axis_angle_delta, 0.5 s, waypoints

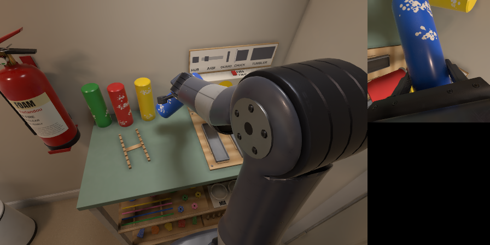R 596 6 234, 79 -17 -60, 59 52 63, 73. Base. Head -12 44. Camera 21 136 637, 70 -15 -70, -21 -98 0

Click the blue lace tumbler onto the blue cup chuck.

position: -10.4 -7.9 1.1; rotation: 0.79 0.08 -0.61 32.8; gripper: 6.3
base: 0.0 0.0 0.0
